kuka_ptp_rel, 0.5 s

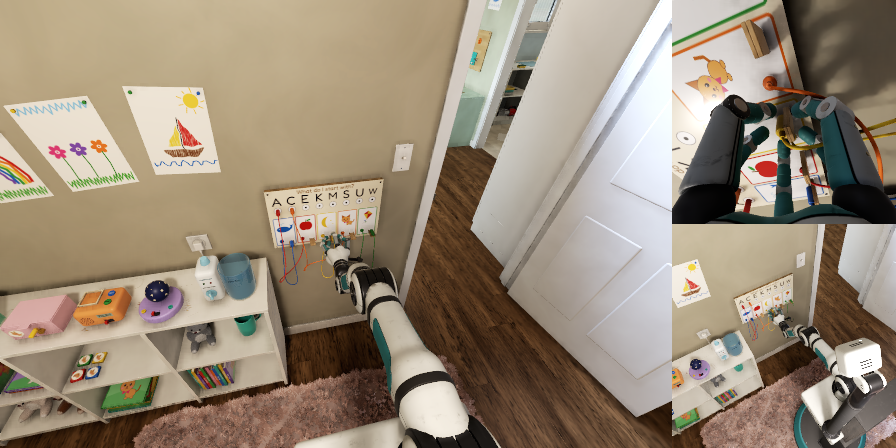R joints 1 94 51 -1 -55 -107, 926 -8 807, 100 0 0, 0 95 -31, 40, tips 0 -28 146, 27 -9 146, 16 22 146, -17 23 146, -27 -8 146. Torso joints 703. Base. Head -12 40. Camera 25 169 1668, 75 -16 -64, -21 -98 0

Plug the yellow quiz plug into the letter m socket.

PTP_REL {A1 0.02, A2 0.17, A3 -0.34, A4 -0.02, A5 0.17, A6 0.01}
GRIP(33.2)
SET_thumb({thumb_x 0.0, thumb_y 14.2, thumb_z 0.7})
SET_index({index_x 12.5, index_y -4.2, index_z 0.3})
SET_middle({middle_x 8.0, middle_y 10.5, middle_z 0.1})
SET_ring({ring_x 5.5, ring_y -6.4, ring_z 0.3})
SET_little({little_x -12.5, little_y -4.2, little_z 0.2})
